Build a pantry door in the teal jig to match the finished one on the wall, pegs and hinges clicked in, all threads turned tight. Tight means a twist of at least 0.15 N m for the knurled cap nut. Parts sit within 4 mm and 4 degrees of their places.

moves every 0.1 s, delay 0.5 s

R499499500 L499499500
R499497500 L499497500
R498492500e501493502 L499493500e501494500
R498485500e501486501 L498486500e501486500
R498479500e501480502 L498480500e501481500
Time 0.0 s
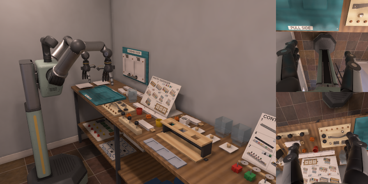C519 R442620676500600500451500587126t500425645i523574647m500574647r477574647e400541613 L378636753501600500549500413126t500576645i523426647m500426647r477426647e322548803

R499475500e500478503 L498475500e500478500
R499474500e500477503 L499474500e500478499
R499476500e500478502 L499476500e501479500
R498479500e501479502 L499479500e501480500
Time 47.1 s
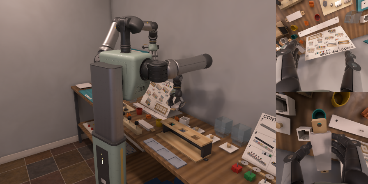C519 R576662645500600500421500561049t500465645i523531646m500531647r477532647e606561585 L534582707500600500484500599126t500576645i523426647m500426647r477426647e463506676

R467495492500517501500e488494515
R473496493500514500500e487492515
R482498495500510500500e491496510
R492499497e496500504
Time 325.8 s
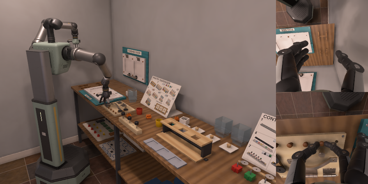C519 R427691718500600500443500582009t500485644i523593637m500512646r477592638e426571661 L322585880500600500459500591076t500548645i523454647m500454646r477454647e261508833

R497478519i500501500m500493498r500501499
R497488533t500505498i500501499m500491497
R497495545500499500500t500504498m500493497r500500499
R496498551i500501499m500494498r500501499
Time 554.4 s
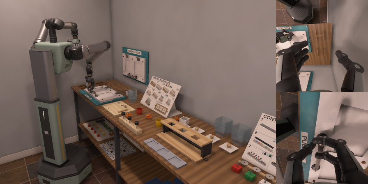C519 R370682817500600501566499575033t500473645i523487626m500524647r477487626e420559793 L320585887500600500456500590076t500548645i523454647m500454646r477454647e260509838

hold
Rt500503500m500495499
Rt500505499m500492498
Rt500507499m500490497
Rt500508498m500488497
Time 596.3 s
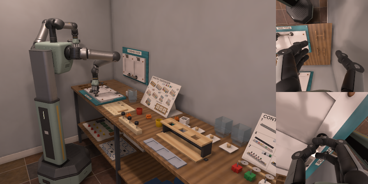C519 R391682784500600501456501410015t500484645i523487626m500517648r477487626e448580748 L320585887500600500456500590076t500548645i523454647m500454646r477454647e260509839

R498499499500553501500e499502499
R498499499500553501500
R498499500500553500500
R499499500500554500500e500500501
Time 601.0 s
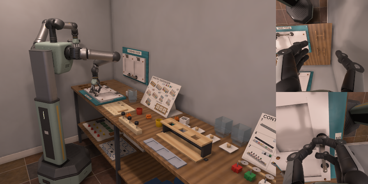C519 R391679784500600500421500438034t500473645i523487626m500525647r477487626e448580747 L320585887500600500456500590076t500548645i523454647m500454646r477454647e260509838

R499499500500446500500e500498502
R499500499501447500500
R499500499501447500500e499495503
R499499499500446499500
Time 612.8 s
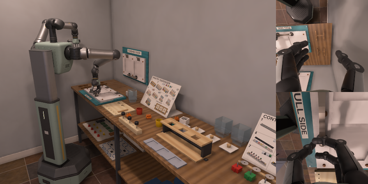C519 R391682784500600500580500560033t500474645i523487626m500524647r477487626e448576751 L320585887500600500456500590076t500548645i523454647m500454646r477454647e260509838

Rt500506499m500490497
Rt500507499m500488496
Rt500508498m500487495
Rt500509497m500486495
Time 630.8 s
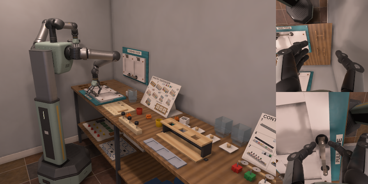C519 R392683784500600500423500436032t500474645i523601631m500524647r477602629e448579749 L320585887500600500456500590076t500548645i523454647m500454646r477454647e260509839

hold
hold
hold
Rt500501500i500502498m500498500
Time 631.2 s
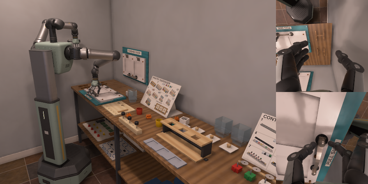C519 R391683784500600500436500423032t500474645i523601631m500524647r477602629e448578750 L320585887500600500456500590076t500548645i523454647m500454646r477454647e260509839

Rt500504500m500495500
R500499500m500495500
Rt500504500m500495500
Rt500504500m500495500
Rt500504500m500495500
Rt500504500m500495500
Rt500504500m500500499
Rt500502500m500500499
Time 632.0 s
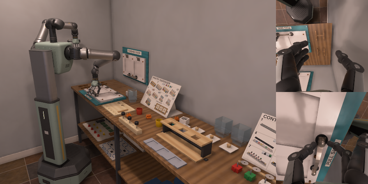C519 R392683784500600500436500423025t500477645i523600632m500520647r477602629e448578750 L320585887500600500456500590076t500548645i523454647m500454646r477454647e260509839

Rt500511496i500501499m500480492r500498502
Rt500522489i500498501m500462479r500495504
Rt500531482i500495504m500452466r500494505
R499499500501501500500i500494505m500454468r500494505
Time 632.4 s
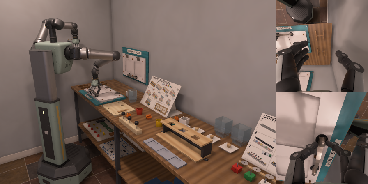C519 R392683784500600500436500423019t500481645i523600632m500518647r477602629e448578750 L320585887500600500456500590076t500548645i523454647m500454646r477454647e260509839

R499499500501508500500i500495503r500494505
R499498500500516500500i500497502r500493505
R499498500500520500500i500498502r500493505
R500499499500521499500i500494503r500493504
R500499499500521499500i500496503r500493504
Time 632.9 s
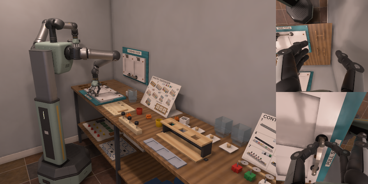C519 R392683784500600500436500423014t500484644i523593637m500515646r477597633e448578749 L320585887500600500456500590076t500548645i523454647m500454646r477454647e260509839

R500498499500520500500i500499501r500493504
R500499499500520500500r500493504e501497501
R500499498500519500500r500493504
R500499498500512499500
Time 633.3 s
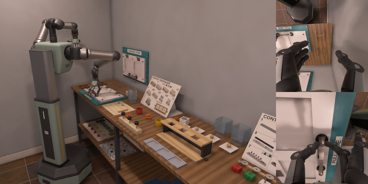C519 R392683784500600500420500440014t500484644i523591639m500515646r477590638e448579749 L320585887500600500456500590076t500548645i523454647m500454646r477454647e260509838

hold
R500499498500501500500
R501499496499500500500m500458470
Rt500522488m500465474
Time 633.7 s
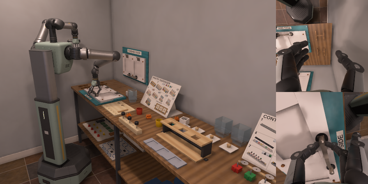C519 R391683784500600501405500469012t500484644i523587641m500514646r477582644e448579749 L320585887500600500456500590076t500548645i523454647m500454646r477454647e260509838

Rt500521488m500466474
Rt500512494i500504497m500476484r500506497
Rt500495501i500511492m500499498r500517490
Rt500483505m500517504r500517490
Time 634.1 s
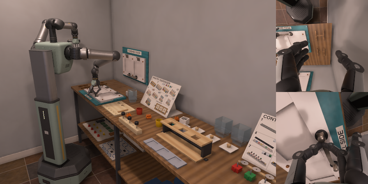C519 R391683786500600501404500474000t500493640i523587641m500504642r477579645e448579750 L319586888500600500456500590076t500548645i523454647m500454646r477454647e260509838

Rt500482505m500519504r500514491
R501501490m500522505r500509493
Ri500504496m500519503
Ri500504496m500507501r500504496
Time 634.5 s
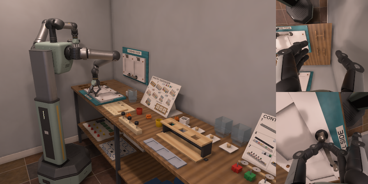C519 R391683786500600502404500474000t500493640i523588641m500504643r477581644e448579750 L319585888500600500456500590076t500548645i523454647m500454646r477454647e260509838

Rm500500499r500504496
Rt500499500m500496500
Rr500502498
Ri500504497m500498500
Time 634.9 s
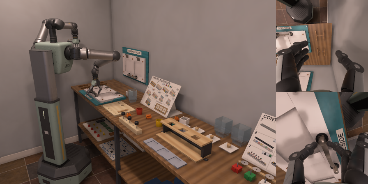C519 R392683783500600500404500473031t500476645i523598633m500525647r477598633e448579749 L320585887500600500456500590076t500548645i523454647m500454646r477454647e260509838

hold
R499499499500499500500r500505495
R499499499500495500500i500504496r500506495
R499499499500490500500
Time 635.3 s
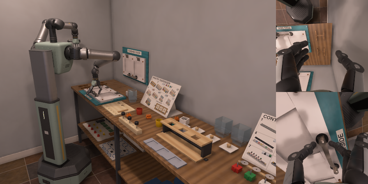C519 R392683784500600500404500473033t500475645i523597634m500525647r477598633e448579749 L320585887500600500456500590076t500548645i523454647m500454646r477454647e261509838

R499499498500485500500i500504497
R499500498500482499500
R500500498501482499500
R499499498501483500500
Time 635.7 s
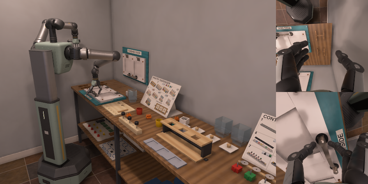C519 R392683784500600500404500472032t500474645i523599632m500524647r477597634e448579749 L320585887500600500456500590076t500548645i523454647m500454646r477454647e260509838

R499499497500485500500
R499499498500487500500
hold
R499499500500498500500
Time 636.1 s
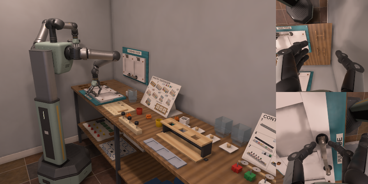C519 R392683783500600500413500450032t500474645i523602630m500524647r477602629e448579749 L320585887500600500456500590076t500548645i523454647m500454646r477454647e260509838

hold
hold
Rt500503500m500498500
R500500499t500506500m500495500
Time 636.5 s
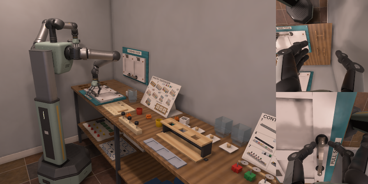C519 R392683783500600500426500433032t500474645i523603629m500524647r477603629e448579748 L320585887500600500456500590076t500548645i523454647m500454646r477454647e260509838

hold
Rt500506500m500495500
R499499499t500506500m500495500
Rt500506500m500495500
Rt500501500m500495500
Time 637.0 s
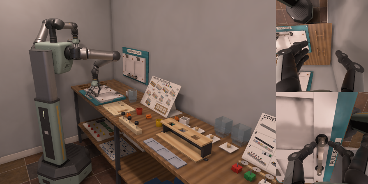C519 R392683783500600500426500433030t500475645i523603629m500523647r477603629e448579748 L320585887500600500456500590076t500548645i523454647m500454646r477454647e260509838

Rt500507497i500498501m500490496r500499500
Rt500520490i500494505m500471485r500497503
Rt500531483i500494505m500458472r500494505
R499499499500502500500t500533480i500494505m500455468r500494505
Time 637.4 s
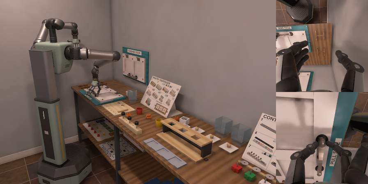C519 R392683783500600500426500433019t500481645i523603629m500518647r477603629e448579748 L320585887500600500456500590076t500548645i523454647m500454646r477454647e260509838

R499499499500509500500i500494505r500494505
R499499499500516500500t500532481i500494505r500494505
R499498499500520500500i500493504r500493505e500498501
R499498499500520500500t500531482i500493504r500493505
R498499499500512499500i500493504r500496503
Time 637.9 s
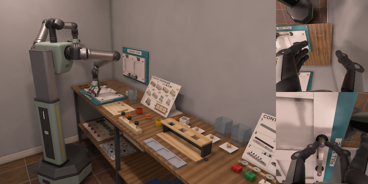C519 R392683783500600500426500433014t500484645i523598633m500515646r477599632e448579748 L320585887500600500456500590076t500548645i523454647m500454646r477454647e260509838

R499499500500505499500i500493504r500496502
Ri500493504r500499501
Ri500493504
Rt500524488i500496502m500464479r500499501
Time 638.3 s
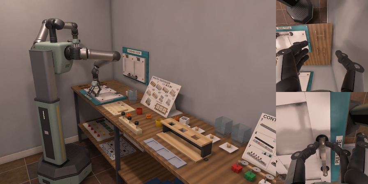C519 R392683783500600500412500452014t500484644i523590638m500516646r477591638e448579748 L320585887500600500456500590076t500548645i523454647m500454646r477454647e260509838

Rt500509497i500501499m500486495r500499501
Rt500499500i500504498m500500501
Rm500501500
Rt500499500r500501499
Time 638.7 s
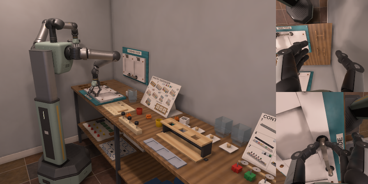C519 R392683783500600500409500459013t500485644i523584642m500516646r477587641e448579748 L320585887500600500456500590076t500548645i523454647m500454646r477454647e260509838

Rm500500499
Rt500498499m500501499r500503498
Rt500493500i500506496m500505500r500508495
Rt500491500i500512492m500506500r500513491
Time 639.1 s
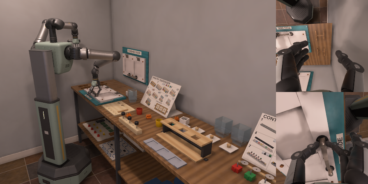C519 R392683783500600500409500459016t500484644i523582643m500517647r477587641e448579748 L320585887500600500456500590076t500548645i523454647m500454646r477454647e260509839

Rt500493501i500513491r500512491
Rt500497501i500512491m500502500r500507495
Ri500508494r500504497
R499499499r500504497
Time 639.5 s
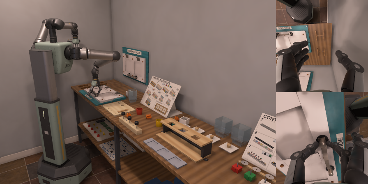C519 R392683783500600500409500459019t500482644i523584642m500519647r477584643e448579748 L320585887500600500456500590076t500548645i523454647m500454646r477454647e260509839

Ri500503498r500504496
Rr500504496
Rr500504496
Rr500507494
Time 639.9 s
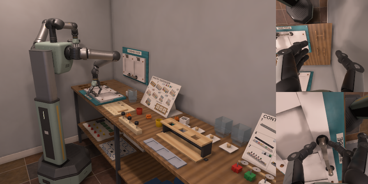C519 R392683783500600500409500459032t500475645i523597634m500524647r477595636e448579748 L320585887500600500456500590076t500548645i523454647m500454646r477454647e260509838

R499499499500499500500
R499499500500495500500r500504496
R498499500500491500500r500502498
R498499500500488500500
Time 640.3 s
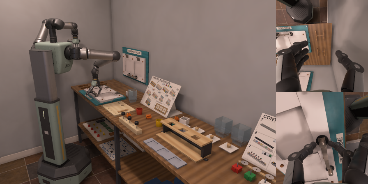C519 R392683783500600500409500459032t500475645i523603629m500524647r477597634e448579748 L320585887500600500456500590076t500548645i523454647m500454646r477454647e260509839

R498499500501485500500
R499499500501484500500
R499500500500485500500
R498500500500487500500
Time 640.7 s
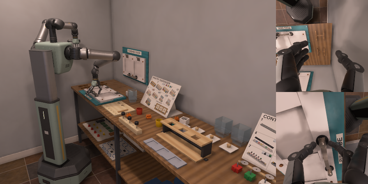C519 R392683783500600500411500455032t500475645i523602629m500524647r477602630e448579749 L320585887500600500456500590076t500548645i523454647m500454646r477454647e260509838

R498499500500490500500
hold
R499499499500498500500
hold
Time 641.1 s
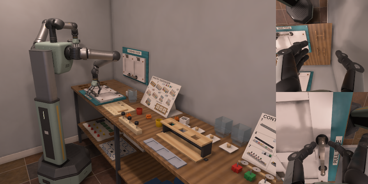C519 R392683783500600501421500439032t500475645i523602629m500524647r477603629e448579748 L320585887500600500456500590076t500548645i523454647m500454646r477454647e260509838

hold
Rt500502500m500498500
Rt500506500m500495500
hold
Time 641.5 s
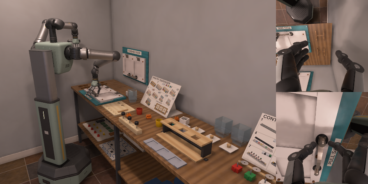C519 R391683783500600500431500428032t500475645i523602629m500524647r477603629e448579749 L320585887500600500456500590076t500548645i523454647m500454646r477454647e260509838

Rt500506500m500495500
Rt500506500m500495500
Rt500506500m500495500
Rt500501500m500495500
Rt500507497m500491497r500499501
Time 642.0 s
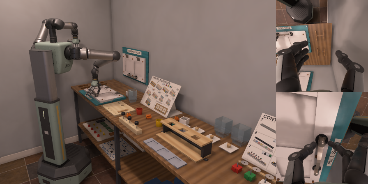C519 R391683783500600500432500427027t500477645i523602629m500522647r477603629e448579749 L320585887500600500456500590076t500548645i523454647m500454646r477454647e260509838

Rt500519491i500497502m500473486r500495504
Rt500531483i500494505m500459473r500494505
R500499499500502500500t500533480i500494505m500456468r500494505
R500499499500509500500i500494505m500456469r500494505
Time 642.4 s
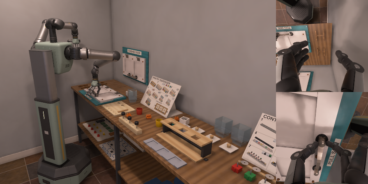C519 R391683783500600500431500427018t500482646i523602629m500517647r477603629e448579749 L320585887500600500456500590076t500548645i523454647m500454646r477454647e260509838

R499499499500517499500t500530483i500494505m500458472r500494505e501498503
R499498499500520499500t500524488i500493505m500465480r500493505
R499498499500521500500t500521490i500493505m500469483r500493504
R500499498500521500500t500524488m500465479r500494504
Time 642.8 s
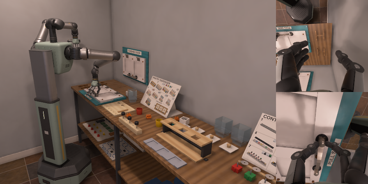C519 R391683783500600500431500428014t500484644i523598633m500515646r477598633e448579749 L320585887500600500456500590076t500548645i523454647m500454646r477454647e260509838

R500499497500519500500t500527486i500496502m500461476r500493504
R500498497500513500500t500530483i500499501m500457471r500493504
Rt500531482i500499500m500457470r500495502
R500499496i500497501r500497502
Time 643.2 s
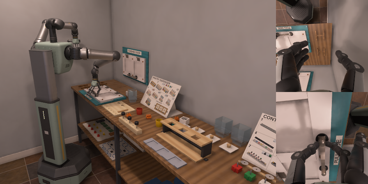C519 R391683784500600500414500450013t500484644i523590639m500515646r477590639e448579749 L320585887500600500456500590076t500548645i523454647m500454646r477454647e260509838

Ri500498501r500497501
Rt500524488i500499501m500466480
Rt500509497i500501500m500487495r500499500
Rt500499500i500501499m500500501r500502499
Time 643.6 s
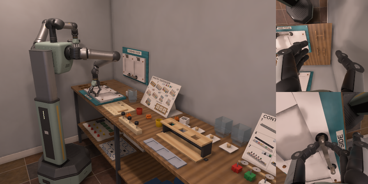C519 R391683784500600501406500467012t500485644i523587641m500514645r477583643e448579748 L320585887500600500456500590076t500548645i523454647m500454646r477454647e260509838

Rm500501500
Rt500500499
Rt500500499m500500499
Rt500498499m500501499
Rt500494500i500506497m500506500r500507496
Rt500492500i500510493m500507500r500513492
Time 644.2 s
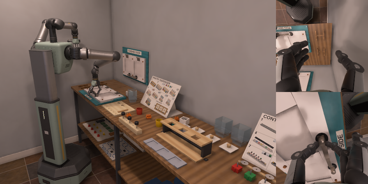C519 R391683784500600501406500467015t500483645i523586642m500516646r477581644e448579748 L320585887500600500456500590076t500548645i523454647m500454646r477454647e260509838

Rt500494500i500512491r500513492
Rt500497500i500505496m500503500r500513491
Ri500505496r500510492
Rr500507494
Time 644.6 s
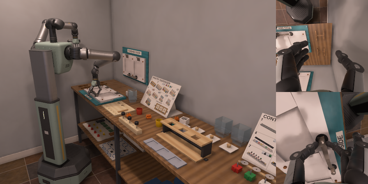C519 R392683783500600500406500467021t500480644i523588640m500519646r477582643e448579748 L320585887500600500456500590076t500548645i523454647m500454646r477454647e260509838

hold
Ri500504497m500500501r500502498
Ri500504497
Ri500504497r500501499
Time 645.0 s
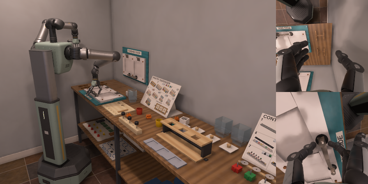C519 R392683783500600500406500467032t500475644i523594636m500524646r477596634e448579748 L320585887500600500456500590076t500548645i523454647m500454646r477454647e260509838

R499497500i500504496
R498489500500499500500
R496481503500498500500
R491483511500494500500
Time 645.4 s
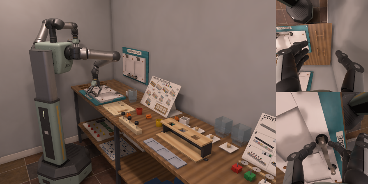C519 R392683783500600500406500467032t500475644i523598634m500524646r477602630e448579748 L320585887500600500456500590076t500548645i523454647m500454646r477454647e260509838

R485490521500489499500e490493534
R479496529500484499500e485496544
R476499534500482500500e481498545
R475499536500481500500
